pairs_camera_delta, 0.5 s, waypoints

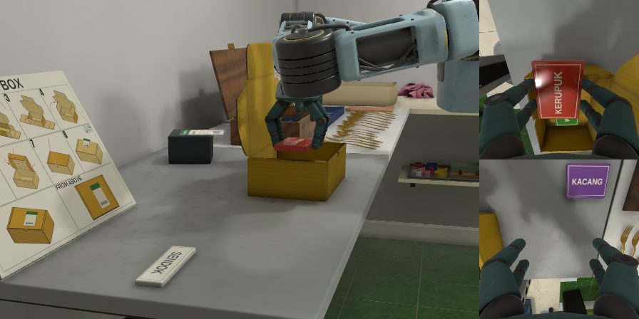R 180 -124 1701, 2 97 26, 25 -26 93, 98, tips 19 -57 131, 19 57 131, -19 57 131, -19 -57 131. L 117 -39 1332, 1 98 18, -93 -6 36, 64, tips 19 39 131, 19 -42 131, -19 -41 131, -19 39 131. Base. Camera 1139, -1 -98 -19

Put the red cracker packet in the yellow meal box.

R: position x=+1 y=+0 z=+0 grip=-1 thumb thumb_x=+0 thumb_y=+0 thumb_z=+0 index index_x=+0 index_y=+0 index_z=+0 middle middle_x=+0 middle_y=+0 middle_z=+0 ring ring_x=+0 ring_y=-1 ring_z=+0 | L: position x=+16 y=+14 z=+109 rotation rx=+0.7 ry=-3.1 rz=-0.5 grip=-15 thumb thumb_x=+0 thumb_y=-14 thumb_z=-2 index index_x=+0 index_y=+22 index_z=-3 middle middle_x=+0 middle_y=+21 middle_z=-3 ring ring_x=+0 ring_y=-20 ring_z=-3 | base forward=+0 left=+0 turn_left=+0.0
